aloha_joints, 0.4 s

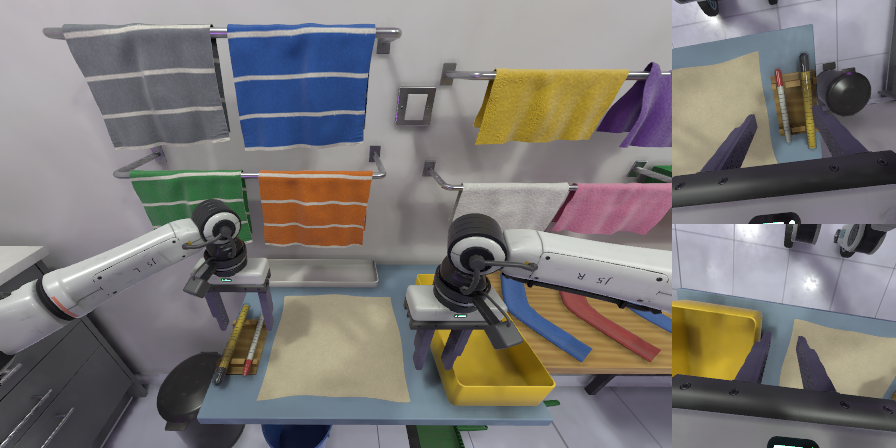R joints 86 45 -89 113 -93 89 -112, 413 -174 128, 0 0 -100, 0 100 0, 40. L joints 69 35 -68 88 -107 98 -132, 511 194 101, 0 0 -100, 1 100 0, 88. Torso joints 382. Base. Head 0 32. Camera 160 0 573, 85 0 -53, 0 -100 0
[1.209, 0.615, -1.189, 1.544, -1.873, 1.719, -2.304, 0.69, 1.501, 0.781, -1.552, 1.975, -1.629, 1.562, -1.948, 0.32, 0.382, 0.000, 0.000, 0.000, -0.001, 0.557]

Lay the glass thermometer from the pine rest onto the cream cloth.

[1.182, 0.606, -1.207, 1.516, -1.898, 1.676, -2.320, 0.25, 1.501, 0.781, -1.552, 1.975, -1.629, 1.562, -1.947, 0.32, 0.382, 0.000, 0.000, 0.000, -0.001, 0.557]
